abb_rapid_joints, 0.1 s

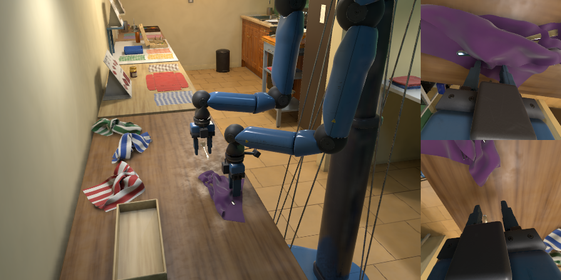R joints 1 -3 102 0 -99 -91, 419 -224 882, 0 0 -100, 100 0 0, 45. L joints -40 -1 89 0 -88 40, 341 -6 819, 0 0 -100, -1 -100 0, 45. Torso joints 792. Base. Camera 647 1065 1540, -18 -89 -42, -98 21 -2
T_ROB_R: MoveAbsJ [1.4,-2.9,102.1,0.0,-98.9,-91.2], vmax, fine, tool0;
T_ROB_R: g_MoveTo 44.9;
T_ROB_L: MoveAbsJ [-40.2,-1.5,89.1,0.2,-87.8,39.8], vmax, fine, tool0;
T_ROB_L: g_MoveTo 45.0;
Set_torso [792.3];
Set_base [0.0,0.0,0.0];

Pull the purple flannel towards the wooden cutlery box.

T_ROB_L: MoveAbsJ [-40.2,-1.5,89.0,0.2,-87.7,39.8], vmax, fine, tool0;
T_ROB_L: g_MoveTo 41.0;
Set_base [-0.1,0.0,0.0];
